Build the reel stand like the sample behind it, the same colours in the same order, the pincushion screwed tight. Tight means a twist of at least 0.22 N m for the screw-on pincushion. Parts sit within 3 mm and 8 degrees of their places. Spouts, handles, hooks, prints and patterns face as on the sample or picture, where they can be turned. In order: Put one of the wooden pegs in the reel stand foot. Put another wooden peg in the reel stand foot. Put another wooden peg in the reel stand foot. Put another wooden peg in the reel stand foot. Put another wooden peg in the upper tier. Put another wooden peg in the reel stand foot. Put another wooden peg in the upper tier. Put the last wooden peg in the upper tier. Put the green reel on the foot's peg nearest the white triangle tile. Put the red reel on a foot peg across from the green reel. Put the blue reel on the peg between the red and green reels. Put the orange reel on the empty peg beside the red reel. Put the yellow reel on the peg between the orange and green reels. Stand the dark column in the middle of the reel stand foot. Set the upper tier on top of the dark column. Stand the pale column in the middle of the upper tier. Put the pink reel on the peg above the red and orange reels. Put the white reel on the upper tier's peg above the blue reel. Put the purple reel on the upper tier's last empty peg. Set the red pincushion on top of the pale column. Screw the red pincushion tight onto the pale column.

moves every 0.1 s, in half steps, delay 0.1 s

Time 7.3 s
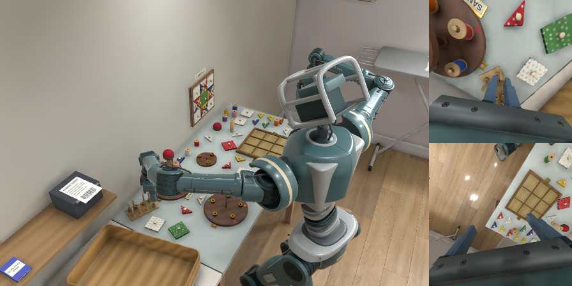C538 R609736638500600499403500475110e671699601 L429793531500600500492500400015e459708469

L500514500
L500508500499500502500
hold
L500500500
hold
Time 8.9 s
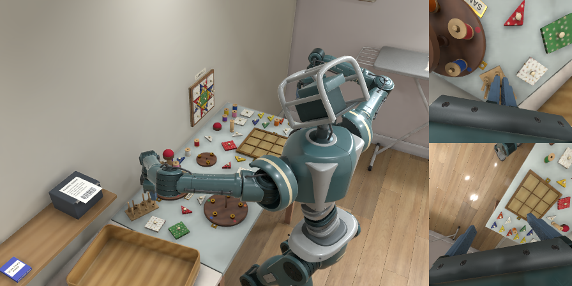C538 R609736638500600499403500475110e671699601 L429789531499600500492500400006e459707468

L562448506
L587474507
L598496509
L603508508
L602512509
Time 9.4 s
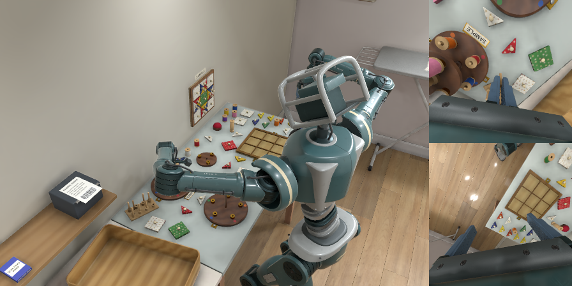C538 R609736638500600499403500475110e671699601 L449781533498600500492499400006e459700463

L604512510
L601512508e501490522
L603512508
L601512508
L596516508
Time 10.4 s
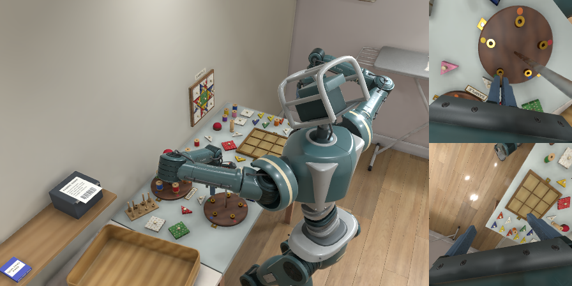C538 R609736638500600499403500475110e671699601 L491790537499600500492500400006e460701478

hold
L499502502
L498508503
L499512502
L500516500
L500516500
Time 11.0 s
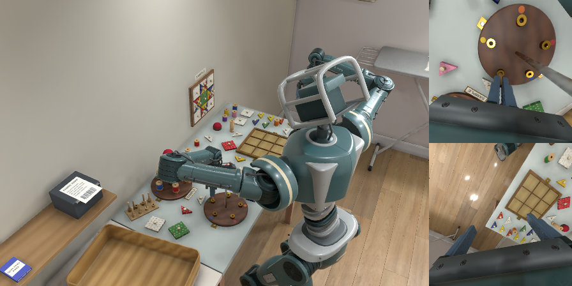C538 R609736638500600499403500475110e671699601 L491792537499600500492500400006e460702479

L500520500
L500522500
L500522500
L500516500
hold
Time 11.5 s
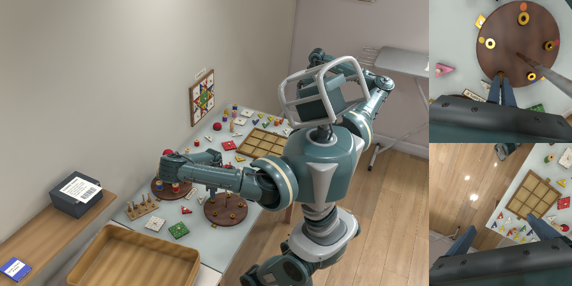C538 R609736638500600499403500475110e671699601 L491795537499600500492500400006e460704480

L498508499e496514491
R497500501 L498500499e498514492
L500498500e499508494
hold
hold
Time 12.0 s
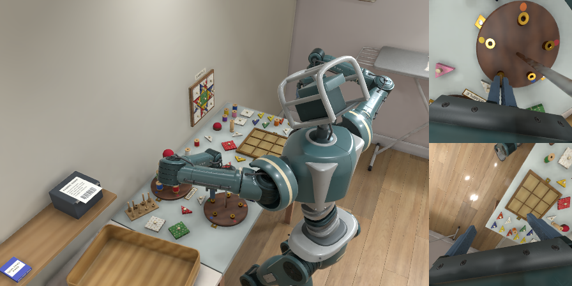C538 R609736638500600499403500475110e671699601 L491795537499600500492500400006e459706479

hold
L500498500500500500510
hold
hold
hold
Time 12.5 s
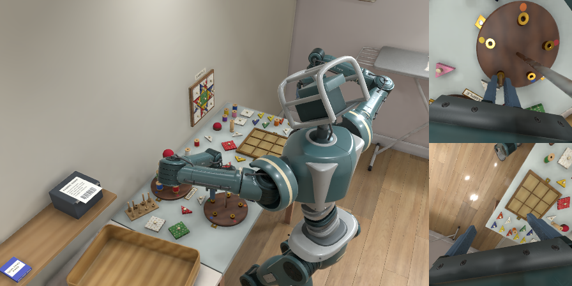C538 R609736638500600499403500475110e671699601 L491795537499600500492500400016e459706479

L500498500
L500486500
L496472500
L482454498
L463444496500498500500
L434456492501496498500
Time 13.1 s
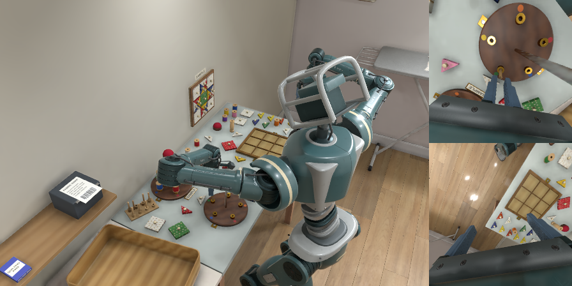C538 R609736638500600499403500475110e671699601 L489787537499600500492500400016e459703476

L410480489500494500500
L399498489500492500500
L397502488500492500500e500502469
L397504488500492500500
L399504489500492500500
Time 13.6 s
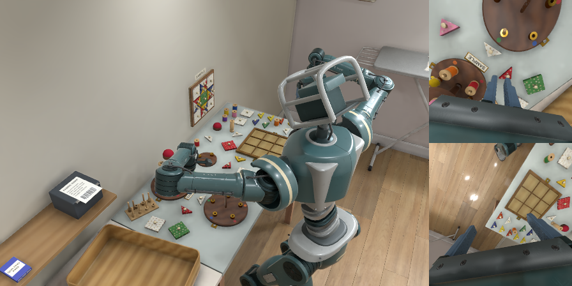C538 R609735638500600499403500475110e671699601 L464783534500600500498500400016e459702464

L397504488499492502500
L399502489499494502500
L399504489499494502500
L397504488502492501500
L403502489502492501500
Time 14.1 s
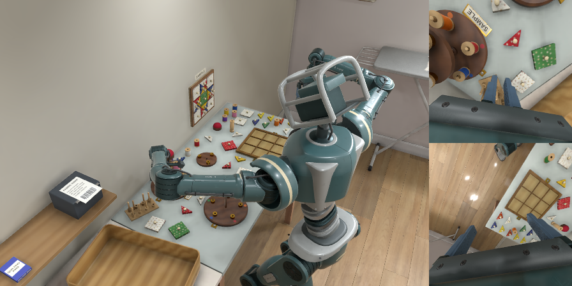C538 R609736638500600499403500475110e671699601 L437784530500600500505500400016e459705463

L410504489499494502500e499506528
L436508493499496502500
L463510496
L487508499
hold
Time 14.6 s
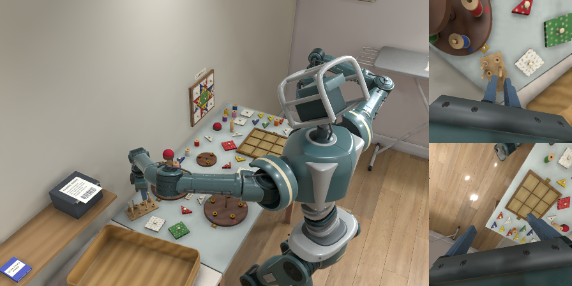C538 R609736638500600499403500475110e671699601 L420786528500600500509500400016e459707468

L500500500
hold
L500502500
L500510500
L501520498
L501534498
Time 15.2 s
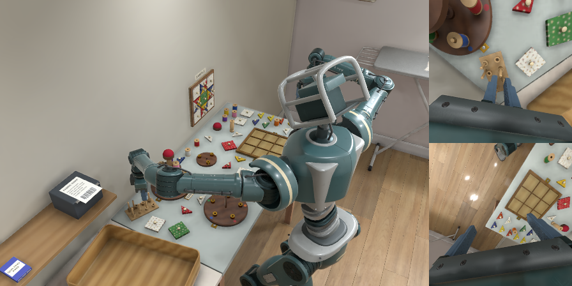C538 R609736638500600499403500475110e671699601 L420788528499600499509500400016e458708468

L502544501
L502540501
L500528500
L498514499
L500506500
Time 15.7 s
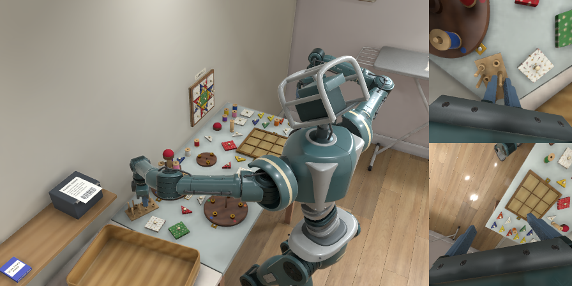C538 R609736638500600499403500475110e671699601 L420796528499600499509499400016e458712470

hold
L500500500500500500484
hold
hold
hold
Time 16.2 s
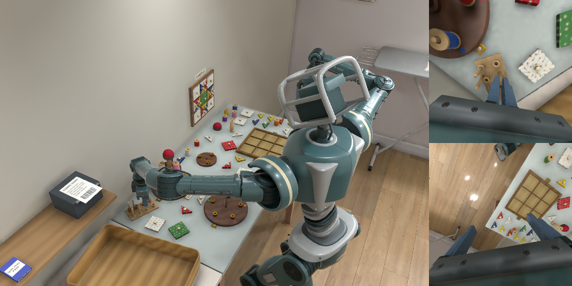C538 R609736638500600499403500475110e671699601 L420797528499600499509500400006e458712470

hold
hold
L500486500
L500468500
L502442501
L508426503
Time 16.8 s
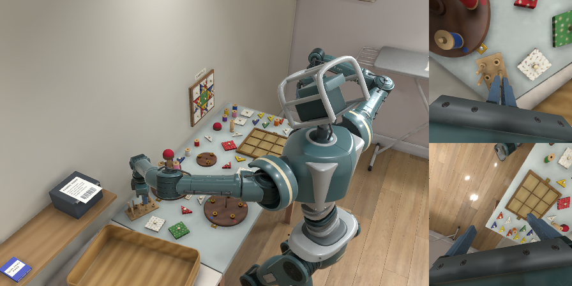C538 R609736638500600499403500475110e671699601 L420792528499600499509499400005e458711469

L539426510
L570436515e504458474
L593454520
L604470522
L606478523
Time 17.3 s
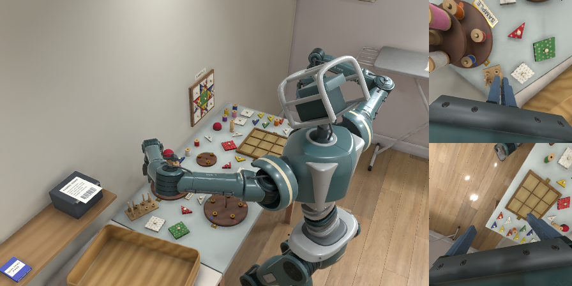C538 R609736638500600499403500475110e671699601 L436776532499600500509500400005e459701463

L607478524
L609480525
L606480523
L607480524e504476528
L607480524e505476538
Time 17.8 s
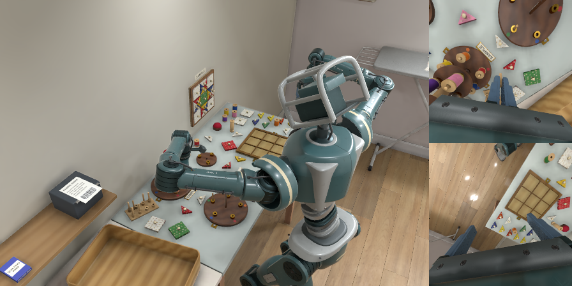C538 R609736638500600499403500475110e671699601 L464770538498600500509500400005e460698465

L606480523e506478544
L606480519e508478545
L607478510e510476544
L608478496e512474541
L605480478
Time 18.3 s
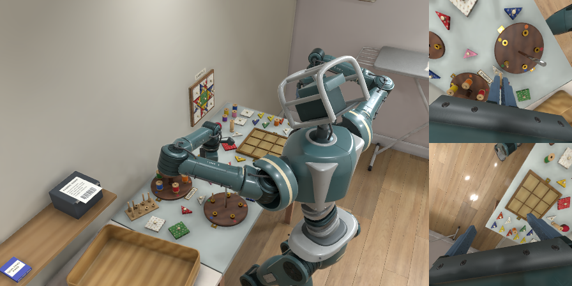C538 R609736638500600499403500475110e671699601 L493765543499600501509501400005e462691476

L599484465
L595498457
L588520453
L563558463e509514546
L534588479e504534547
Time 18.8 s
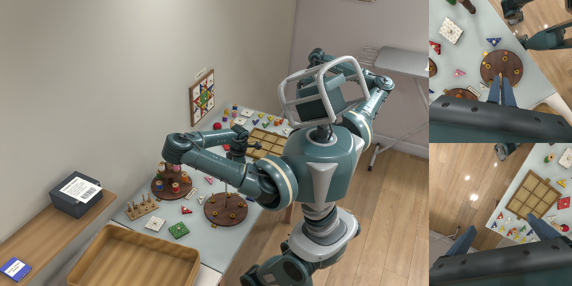C538 R609736638500600499403500475110e671699601 L518765534499600501509501400005e465687485

L515602491e502552546
L504600498
L500578500
L500550500
L500522500
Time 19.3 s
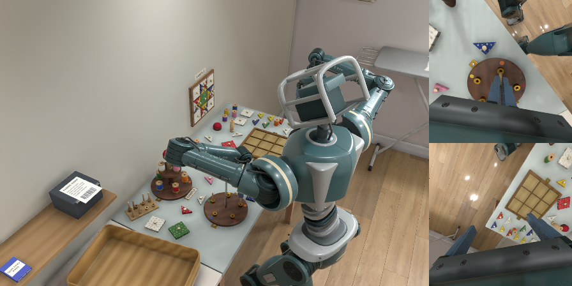C538 R609736638500600499403500475110e671699601 L521789532499600501509501400005e465699496

hold
hold
hold
L500508500
L500516500
L500520500
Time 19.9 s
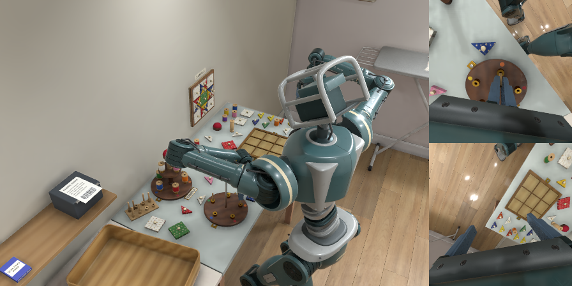C538 R609736638500600499403500475110e671699601 L521792532499600501509501400005e465701496

L500520500
L500524500
L500524500
L500518500
L498514499
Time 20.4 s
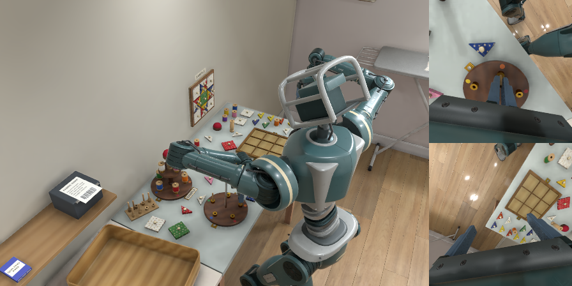C538 R609735638500600499403500475110e671699601 L521795532499600501509501400006e465704498

L498506499
L498498499
L498496499
hold
hold
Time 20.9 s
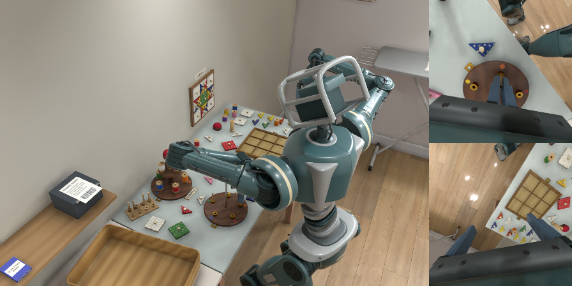C538 R609736638500600499403500475110e671699601 L521795532500600501509501400006e465705497

hold
L500496500499498502510
hold
L500496500500500500500
hold
L498498499
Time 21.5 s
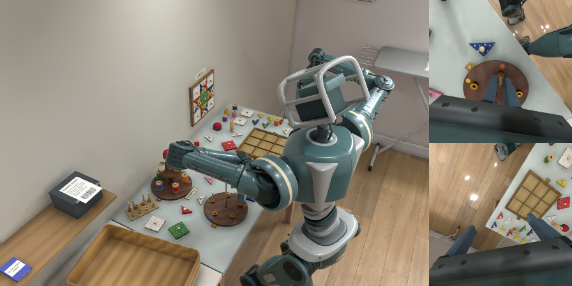C538 R609736638500600499403500475110e671699601 L521795532499600501509501400016e465704497

L500484500
L500464500e501468494
L499432502
L495408504
L477408519
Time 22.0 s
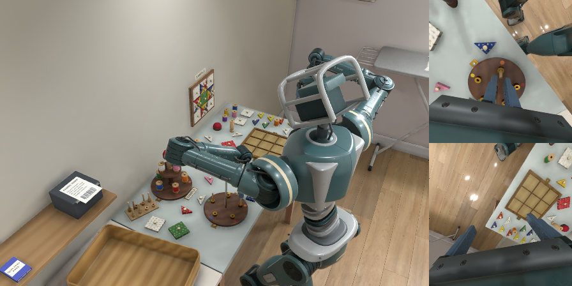C538 R609736638500600499403500475110e671699601 L521784532499600501509501400016e465698495

L454424537
L432458557
L418490567
L410508566e497512498
L403512558e497512498
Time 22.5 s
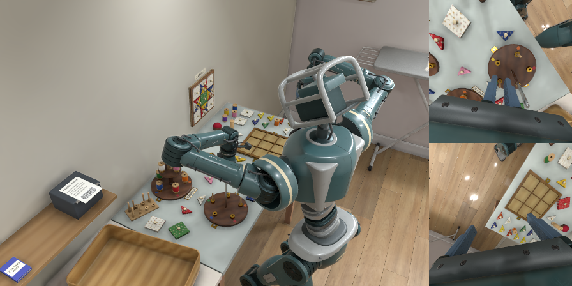C538 R609736638500600499403500475110e671699601 L505771544500600501509501400016e464691487

L400514537
L393516514
L391518486
L389516471
L394516462
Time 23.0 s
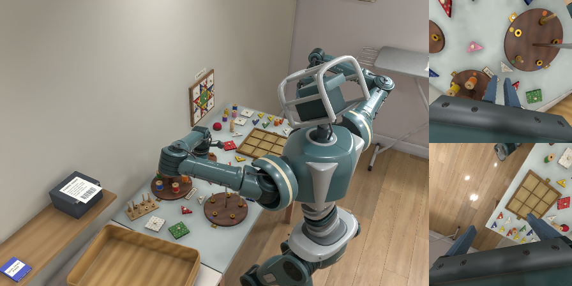C538 R609736638500600499403500475110e671699601 L477775548500600500510500400016e461696481

L395516461e493512446
L398516460e496510457
L395514461e497512463
L393516460
L393516460
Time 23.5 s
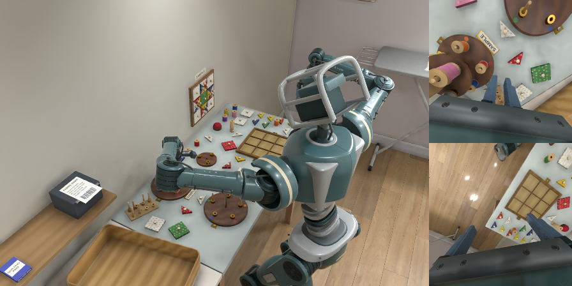C538 R609736638500600499403500475110e671699601 L446780536500600500510500400016e459701466

L397514462
L393516460
L397516462
L404516464
L431516474
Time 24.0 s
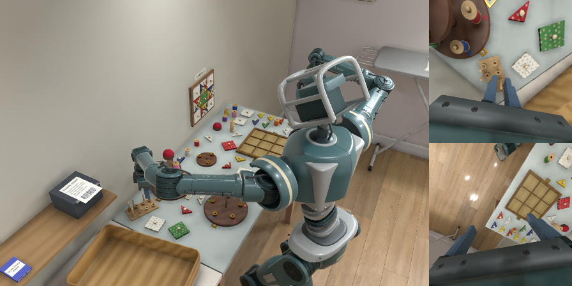C538 R609736638500600499403500475110e671699601 L419784525500600500510500400016e459707466

L460516485
L482508496
hold
hold
hold
hold
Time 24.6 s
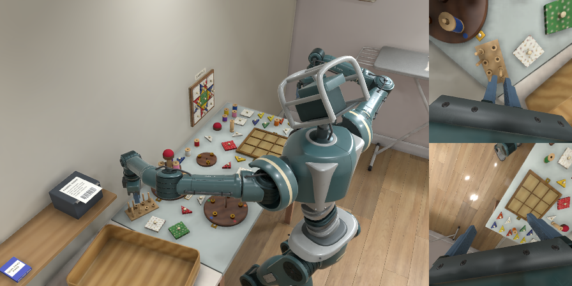C538 R609736638500600499403500475110e671699601 L413786523500600499510499400016e458709468

L503512499e500498504
L503524499
L500536500
L500542500
L500538500
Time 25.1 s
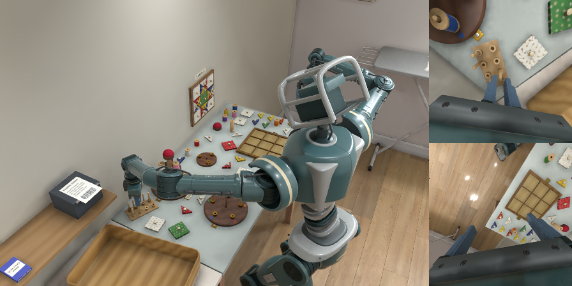C538 R609736638500600499403500475110e671699601 L414792523500600499510499400016e458710469

L500528500
L500516500
L500508500
hold
hold
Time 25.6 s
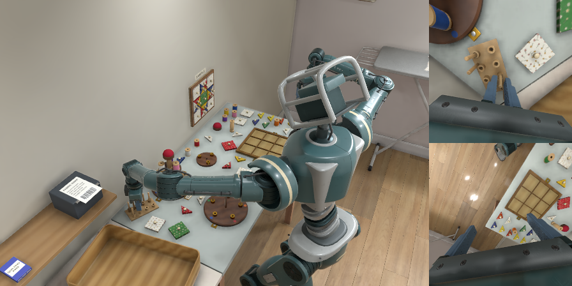C538 R609736638500600499403500475110e671699601 L414797523500600499510499400016e458713470

L500500500502502501484
hold
L500500500500500500500
hold
hold
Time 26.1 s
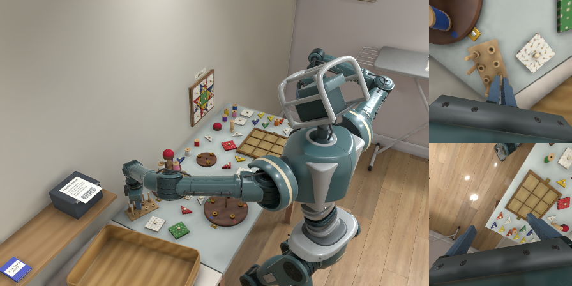C538 R609736638500600499403500475110e671699601 L414797523499600500509500400006e458713470

hold
L500486500
L500468500
L500442500
L509428501500498500500
L538434512500486500500
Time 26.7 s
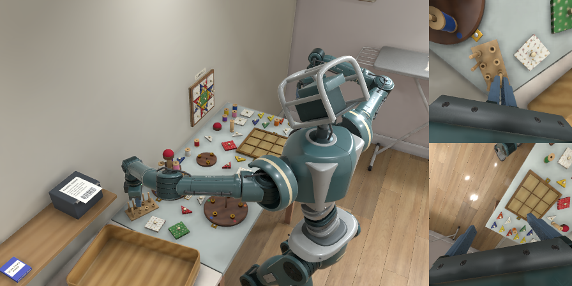C538 R609736638500600499403500475110e671699601 L414791523499600500509500400006e458710468

L569454522498474499500
L590480530498466499500e503472488
L596500531500464500500
L599508533500462500500
L599508533501462498500
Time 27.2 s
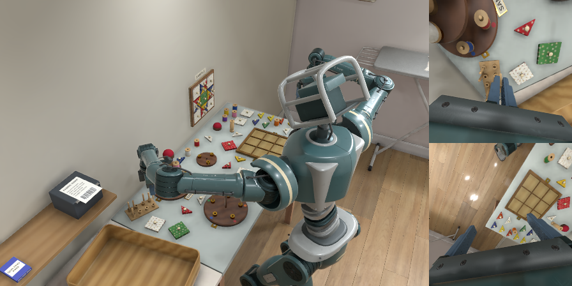C538 R609735638500600499403500475110e671699601 L431781529498600500531500405006e459703463

L599506533501462498500
L598508532501462498500
L598508532501462498500e502486534
L598508532500462500500
L596506531500462500500
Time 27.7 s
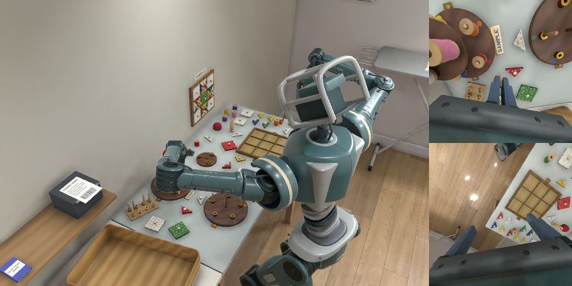C538 R609736638500600499403500475110e671699601 L460783539499600500564501423006e459699471

L596508531499462497500
L599508526501462498500
L601506520500462500500
L602506509500462500500
L603508500500462500500e514492553
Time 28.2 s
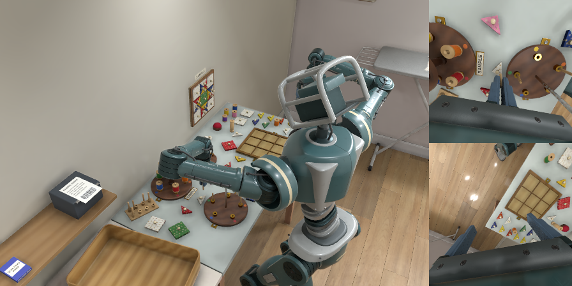C538 R609736638500600499403500475110e671699601 L486785546498600500586502450006e461699484

L602512495500462500500
L591514493500466500500
L560524495501478498500
L525528497
L506520499
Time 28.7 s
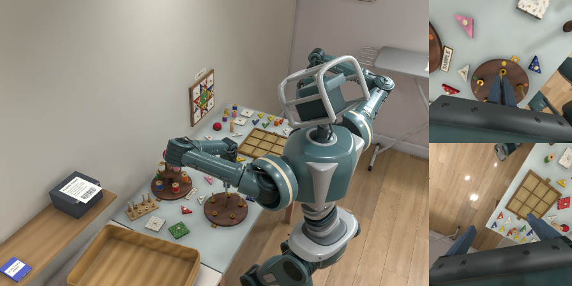C538 R609736638500600499403500475110e671699601 L508788546498600501596502473006e465699495

hold
hold
hold
L498506499498498499500
L499514497
